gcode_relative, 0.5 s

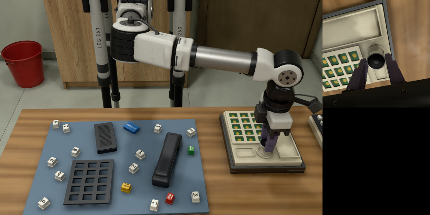R 706 345 79, 0 1 -100, 100 -1 0, 35. Base. Camera 1336 58 725, -77 2 -64, 2 100 0

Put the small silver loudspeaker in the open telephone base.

G91 G1 X-0.3 Y-0.2 Z-17.7 A-0.5 B0.0 C-0.5 S29.6
